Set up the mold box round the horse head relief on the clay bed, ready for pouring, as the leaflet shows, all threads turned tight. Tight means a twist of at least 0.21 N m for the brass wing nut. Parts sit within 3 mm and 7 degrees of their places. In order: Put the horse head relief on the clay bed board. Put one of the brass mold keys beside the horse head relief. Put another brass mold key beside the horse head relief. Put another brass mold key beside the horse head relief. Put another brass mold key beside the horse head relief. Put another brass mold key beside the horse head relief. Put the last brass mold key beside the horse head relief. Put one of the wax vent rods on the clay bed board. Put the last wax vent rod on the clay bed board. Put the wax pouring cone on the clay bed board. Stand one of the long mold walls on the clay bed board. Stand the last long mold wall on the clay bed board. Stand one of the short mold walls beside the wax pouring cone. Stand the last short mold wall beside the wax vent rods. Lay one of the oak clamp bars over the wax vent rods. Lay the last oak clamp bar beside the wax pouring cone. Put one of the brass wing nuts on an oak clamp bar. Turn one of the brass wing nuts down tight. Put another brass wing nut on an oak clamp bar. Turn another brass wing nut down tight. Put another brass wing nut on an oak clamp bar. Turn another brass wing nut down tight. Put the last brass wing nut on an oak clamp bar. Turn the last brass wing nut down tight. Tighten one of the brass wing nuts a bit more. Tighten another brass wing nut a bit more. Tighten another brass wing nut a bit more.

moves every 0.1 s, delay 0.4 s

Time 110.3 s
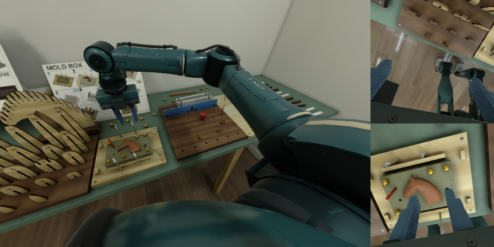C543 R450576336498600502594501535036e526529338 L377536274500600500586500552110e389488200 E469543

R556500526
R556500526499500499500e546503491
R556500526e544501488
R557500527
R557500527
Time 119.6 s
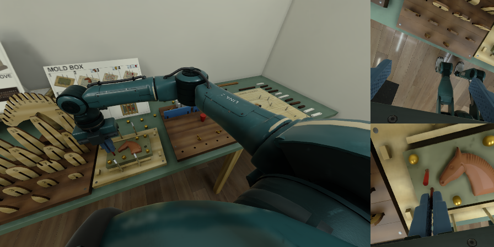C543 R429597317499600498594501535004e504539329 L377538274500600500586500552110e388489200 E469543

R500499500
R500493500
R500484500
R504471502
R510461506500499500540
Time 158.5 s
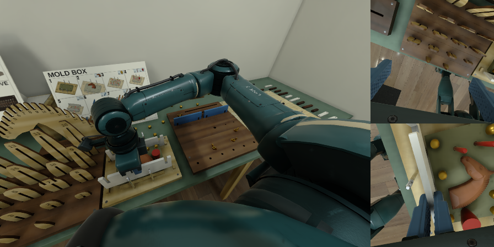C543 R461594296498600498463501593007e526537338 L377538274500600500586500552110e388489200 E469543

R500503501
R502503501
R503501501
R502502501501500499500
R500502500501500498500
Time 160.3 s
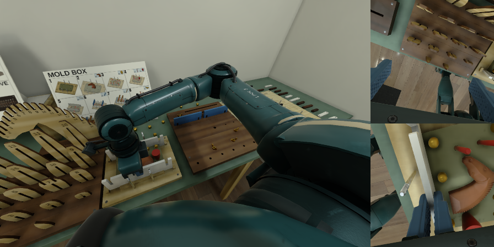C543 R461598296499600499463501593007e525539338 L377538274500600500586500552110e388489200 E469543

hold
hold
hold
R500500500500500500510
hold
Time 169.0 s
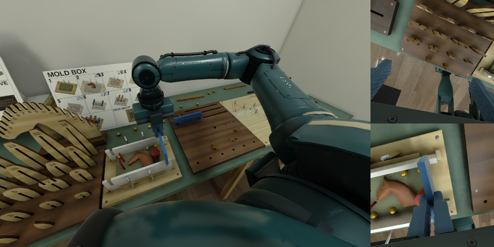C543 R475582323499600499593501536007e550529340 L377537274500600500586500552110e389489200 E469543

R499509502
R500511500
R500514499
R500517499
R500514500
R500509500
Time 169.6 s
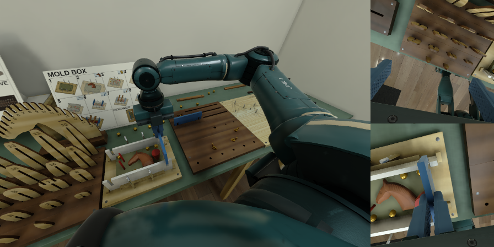C543 R475584324499600499593501536007e550530340 L377537274500600500586500552110e389489200 E469543

R500505500
R500504500
R500503500
hold
hold
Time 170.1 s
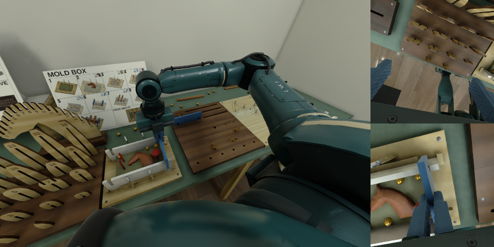C543 R475590324499600499593501536007e549534341 L377537274500600500586500552110e389489200 E469543

hold
R501502500
R501505500
R501507500
R500507500
R500505500
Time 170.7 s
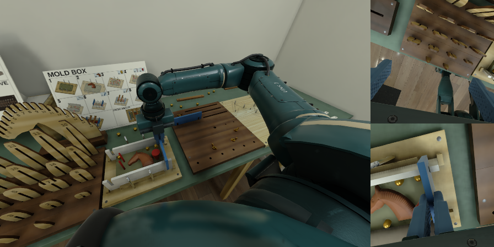C543 R475592324499600499593501536007e549534341 L377537274500600500586500552110e389489200 E469543

hold
hold
hold
R500504499e499499500
R500509499e499500500
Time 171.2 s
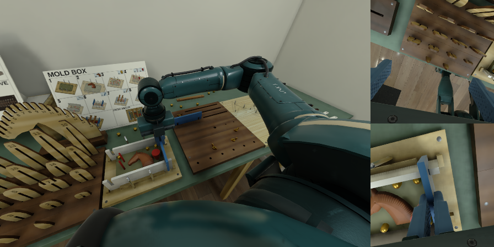C543 R475595324499600499593501536007e549536341 L377537274500600500586500552110e389489200 E469543

R500510499
R500508499499500499500
hold
hold
R500501499
hold
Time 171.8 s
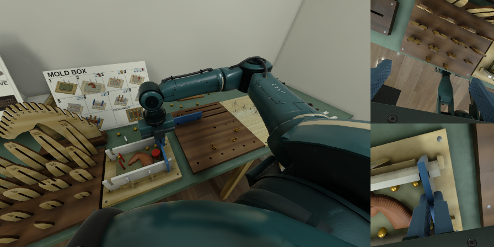C543 R475598324499600499593501536007e549536341 L377537274500600500585500552110e389489200 E469543

R500501499499500500510
R500501499499500500508
hold
hold
R500499501
R500493500
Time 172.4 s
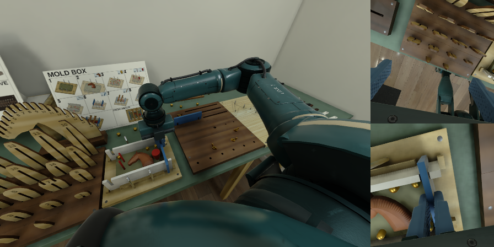C543 R475599324499600499593501536012e548537341 L377537274500600500586500552110e389489200 E469543

R501484501500499500500
R502472504500496500500
R505465510500491500540
R512472523501478500540
R520485535501467500540
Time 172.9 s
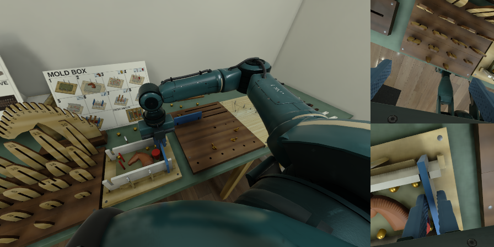C543 R475599324500600498593501536015e549536341 L377537274500600500586500552110e389489200 E469543

R524494542500461499540
R524498543500460499540e524500496
R523500543500459500539
R523500542501459500500
R524501542501458500500
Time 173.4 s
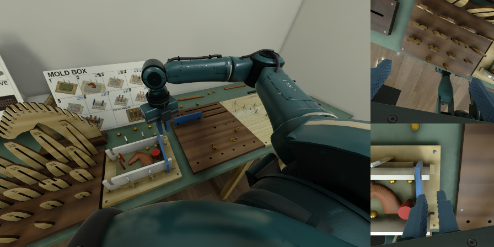C543 R480585333499600499578501562015e556532340 L377537274500600500586500552110e389489200 E469543

R523500542501459500500
R522500541500460500500
R521503537500464500500e507501498
R515511526500475500500e504502499
R508516514501485500500
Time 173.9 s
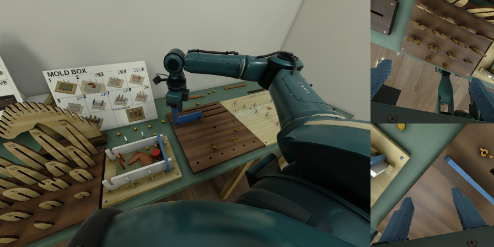C543 R492584355499600500517500599059e566533338 L377537274500600500586500552110e389488200 E469543

R502513505
hold
R500500500500500500500
hold
hold
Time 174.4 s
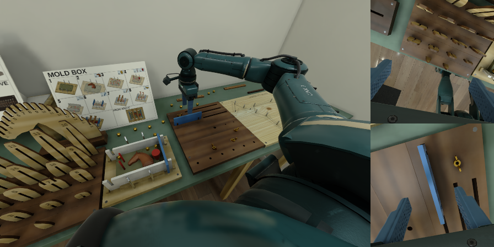C543 R501588371498600499465500594062e569535337 L377537274500600500586500552110e388489200 E469543

R499510499500500500464
R499519498
R499522498
R500518500499500500500
R500516500
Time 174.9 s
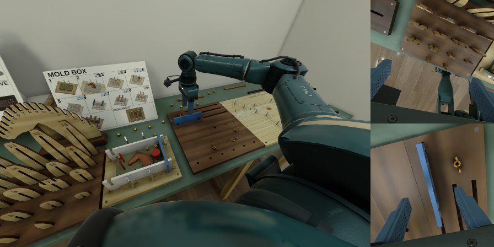C543 R501590371498600500463500593062e569536337 L377537274500600500586500552110e389489200 E469543

R500515500
R500509500
hold
R500500500
R500500500500500500474
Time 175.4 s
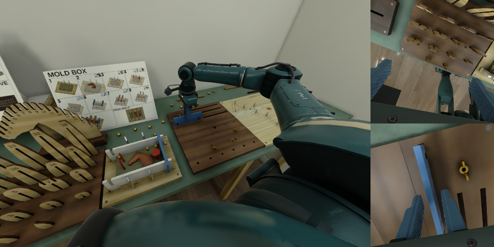C543 R501600371498600499463501593026e569540337 L377537274500600500586500552110e389489200 E469543

hold
hold
hold
hold
hold
hold
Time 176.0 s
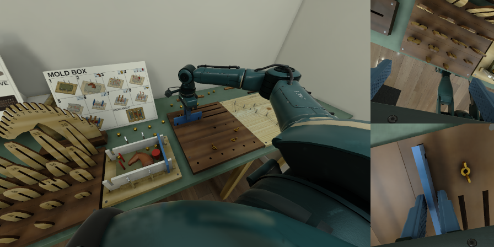C543 R501601371498600499463501593017e569541337 L377537274500600500586500552110e389489200 E469543

hold
R500492500
R499483500
R498469498501501500500
R495459495501503500500e499483500
R486455486500510500500e491478502
R475459476500517499500e485481503
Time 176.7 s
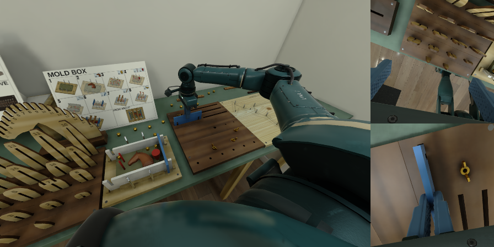C543 R501600371498600499463501593007e569540337 L377537274500600500586500552110e388489200 E469543

R465472466500523499500e476487505
R460483460500527500500e473490505
R458492457500529500500e468493505
R457494457500529500500e464493504
R457495457500529500500e462492502
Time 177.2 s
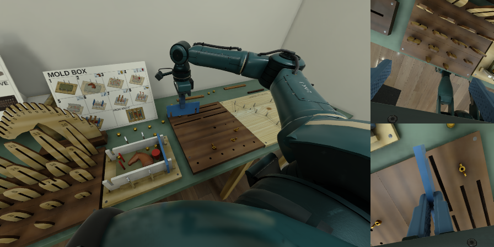C543 R495581365499600499476500597007e566532338 L377538274500600500585500552110e388489200 E469543

R457494457500530501500e460491500
R457494457500530501500e457490497
R457493457500530500500e455490494
R457494457499530500500e452489490
R457494457500530501500
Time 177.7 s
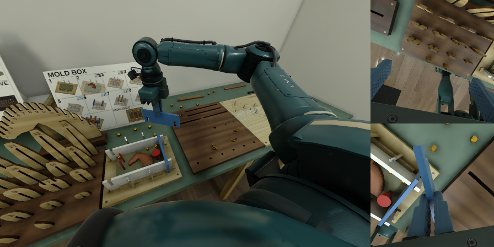C543 R471575341500600500532500595007e549528340 L377538274500600500586500552110e389489200 E469543

R457495457500529501500
R458496458500528501500
R466505466499524501500
R475516475500518501500
R486523486500510501500
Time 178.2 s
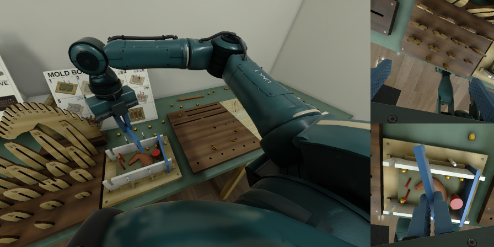C543 R448572318500600499576500565007e525522336 L377538274500600500586500552110e388489200 E469543

R494524494500504500500e494508498
R499516499
R500506500
hold
hold
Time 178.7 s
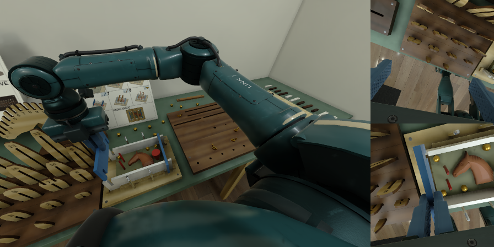C543 R435578304500600499593501537007e507523329 L377538274500600500586500552110e389489200 E469543

R500503499
R501506498
R501509498
R500511500
R500515500
R500517500
